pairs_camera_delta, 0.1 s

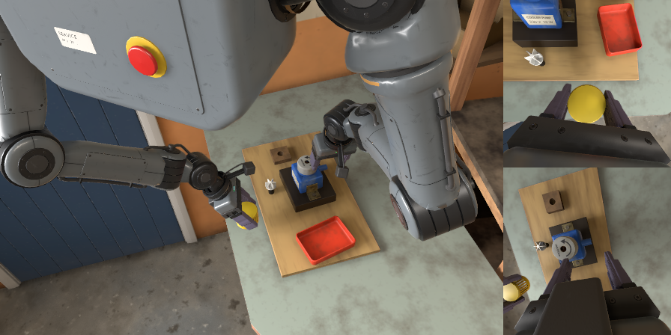R 196 -16 1120, -1 41 91, 98 -19 9, 64. L -4 117 1113, 55 53 65, 6 75 -66, 58. Base. Camera 998, -9 -66 -75

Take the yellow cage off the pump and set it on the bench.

R: position x=-11 y=-4 z=+4 rotation rx=-2.1 ry=+14.3 rz=+15.8 | L: position x=+0 y=+27 z=+27 rotation rx=+0.0 ry=-0.1 rz=-0.1 grip=-11 | base forward=+0 left=+0 turn_left=+0.0
